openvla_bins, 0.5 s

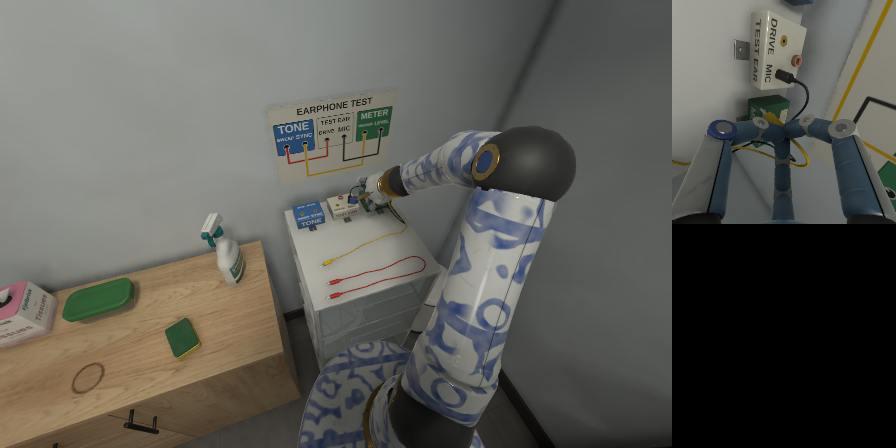R 104 -101 875, -21 0 98, 10 -100 2, 1, tips 0 -7 130, 8 3 134, -9 3 133. Base. Head -9 48. Camera 693, 0 -67 -74

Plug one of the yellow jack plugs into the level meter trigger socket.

136 111 153 162 137 100 0 128 128 128 128 128 128 128 128 128 128 128 128 128 128
